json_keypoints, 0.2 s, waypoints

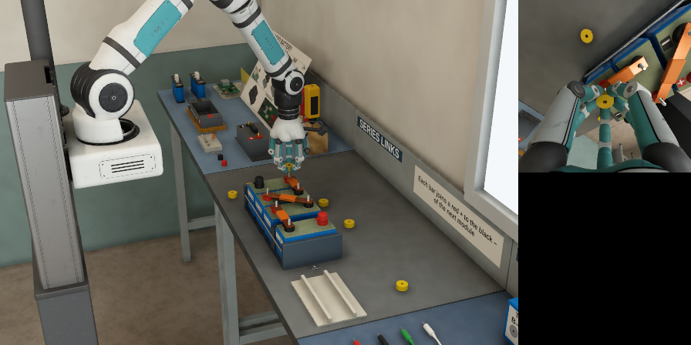R 558 149 988, 0 0 -100, -100 3 0, 22, tips 0 -18 147, 17 -6 146, 12 16 147, -10 15 147, -17 -5 146. Base. Camera -42 -1555 1858, 26 86 -44, 95 -30 -3
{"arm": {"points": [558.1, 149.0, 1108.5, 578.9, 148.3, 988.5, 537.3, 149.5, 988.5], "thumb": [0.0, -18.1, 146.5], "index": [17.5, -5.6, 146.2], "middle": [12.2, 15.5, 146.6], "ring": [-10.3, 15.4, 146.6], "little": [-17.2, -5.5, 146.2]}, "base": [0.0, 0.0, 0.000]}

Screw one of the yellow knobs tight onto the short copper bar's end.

{"arm": {"points": [558.2, 150.0, 1103.4, 571.5, 149.6, 983.4, 544.9, 150.4, 983.4], "thumb": [0.0, -4.2, 138.7], "index": [1.5, -1.4, 137.1], "middle": [0.8, -1.3, 135.6], "ring": [1.0, -0.7, 135.7], "little": [-0.5, 1.0, 136.3]}}
